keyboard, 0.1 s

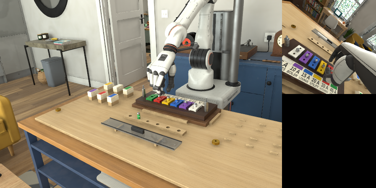R 81 427 1047, -2 100 -2, -62 -3 -79, 13, tips 25 42 154, 25 91 156, 9 62 105, -14 57 94, -30 55 84. Base. Camera 1358, -3 37 93, 100 7 0

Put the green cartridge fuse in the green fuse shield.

> a12 r1 s9
